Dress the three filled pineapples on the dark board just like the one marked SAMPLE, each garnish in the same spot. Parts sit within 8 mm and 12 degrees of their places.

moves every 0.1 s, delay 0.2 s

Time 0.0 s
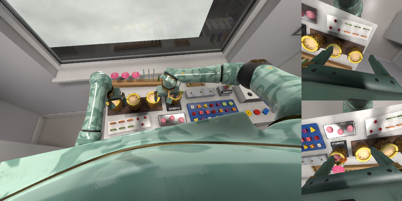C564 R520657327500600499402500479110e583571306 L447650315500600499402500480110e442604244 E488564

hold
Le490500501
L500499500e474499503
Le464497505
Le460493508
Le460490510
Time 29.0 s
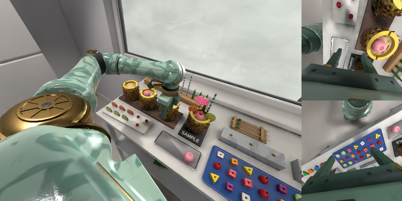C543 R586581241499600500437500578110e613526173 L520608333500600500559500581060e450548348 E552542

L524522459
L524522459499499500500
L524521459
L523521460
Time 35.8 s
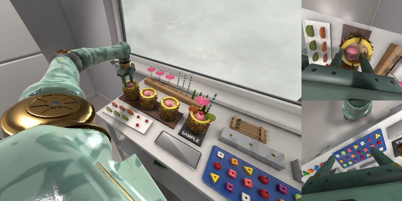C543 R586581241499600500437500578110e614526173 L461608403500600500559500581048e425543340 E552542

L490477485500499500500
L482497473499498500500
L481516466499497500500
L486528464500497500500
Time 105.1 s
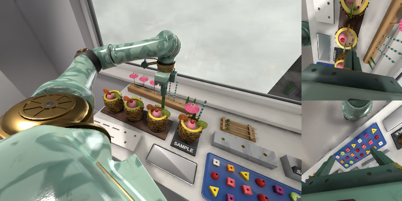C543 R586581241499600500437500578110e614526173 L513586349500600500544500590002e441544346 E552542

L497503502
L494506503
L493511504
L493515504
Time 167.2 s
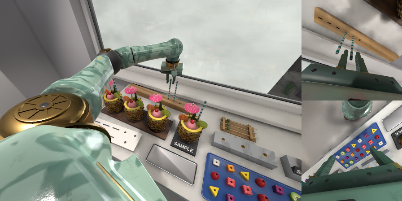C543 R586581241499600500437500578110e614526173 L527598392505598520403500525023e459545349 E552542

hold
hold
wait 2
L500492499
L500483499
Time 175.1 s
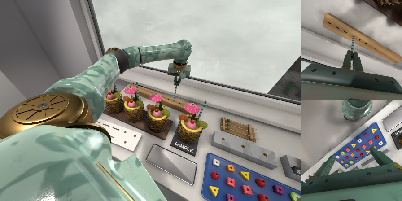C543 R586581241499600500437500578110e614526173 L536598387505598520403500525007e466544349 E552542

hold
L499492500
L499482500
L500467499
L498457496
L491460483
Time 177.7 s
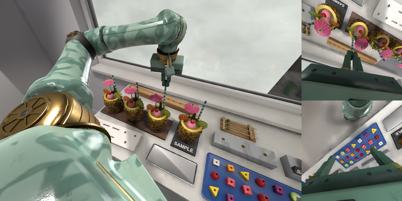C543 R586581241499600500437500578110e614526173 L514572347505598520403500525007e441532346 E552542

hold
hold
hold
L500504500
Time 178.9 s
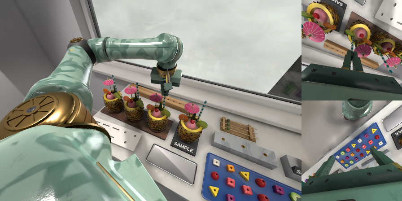C543 R586581241499600500437500578110e614526173 L514584347505598520403500525019e440536346 E552542

hold
hold
L499493499
L499485499
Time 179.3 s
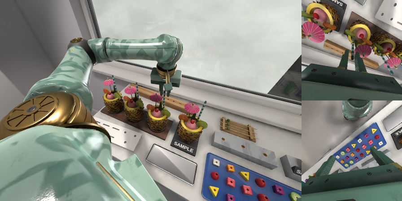C543 R586581241499600500437500578110e614526173 L514584347505598520403500525019e440536346 E552542

L499473498
L499464495500500500521
L498465482
L497473468
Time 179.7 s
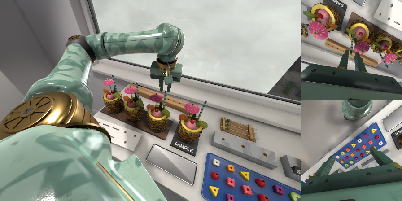C543 R586581241499600500437500578110e614526173 L514573346505598520403500525030e440532346 E552542

L496483461
L495491460
L496497469
L497499480
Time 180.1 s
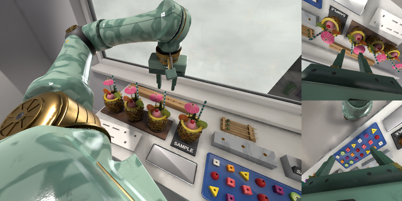C543 R586581241499600500437500578110e614526174 L512565331505598521403500525040e443525346 E552542

L498500490
hold
hold
hold
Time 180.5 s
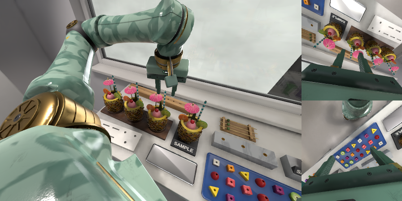C543 R586581241499600500437500578110e614526173 L511565326505598521403500524040e445524346 E552542

hold
hold
L500499500
hold
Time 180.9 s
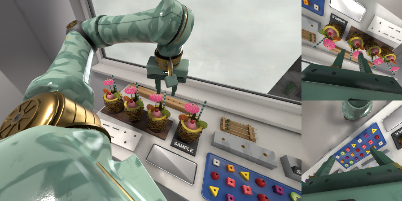C543 R586581241499600500437500578110e614526173 L511565326505598520403500525040e445524346 E552542

hold
hold
hold
hold
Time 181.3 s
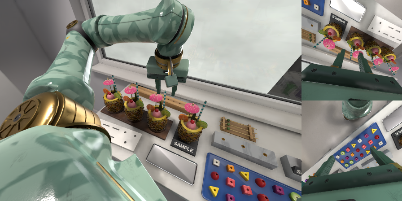C543 R586581241499600500437500578110e614526173 L512564326505598520403500524040e445524346 E552542

done
